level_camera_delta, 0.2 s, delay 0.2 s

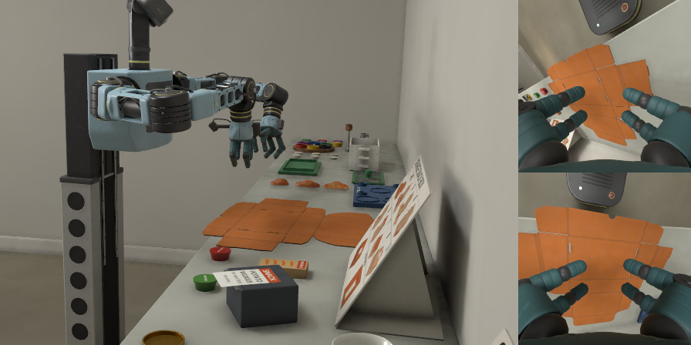R -40 327 1778, 4 98 20, 9 -20 98, 43, tips 19 -29 113, 19 30 116, -19 30 116, -19 -30 116. L 29 348 2054, -13 87 -47, 56 46 69, 44, tips 19 29 113, 19 -31 116, -19 -31 116, -19 31 116. Base. Camera 502, 0 19 98, 100 -2 0

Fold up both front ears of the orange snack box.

R474516440513490495489t500504498i500494496m500494496r500506496 L477512463500500500487t500496498i500507494m500507494r500493494
